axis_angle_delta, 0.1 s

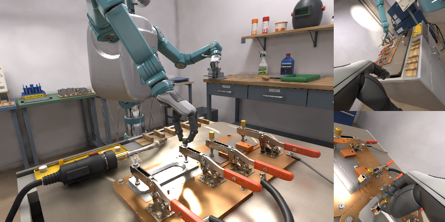R 485 -481 899, 0 -1 -100, 94 -33 0, 6, tips 15 37 124, 25 58 126, 5 59 125. L 424 284 1004, 4 -17 -98, -24 96 -18, 96, tips 15 12 123, 21 -106 124, 4 -106 125. Base. Camera 670 -1003 1119, -40 88 -24, 92 40 -6

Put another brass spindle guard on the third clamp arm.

right position: 0.0 0.0 -0.1; gripper: 0.0; thumb: 0.2 0.8 -0.2; index: -0.1 -0.5 -0.2; middle: 0.0 -0.4 -0.1
left position: 0.0 0.0 0.0
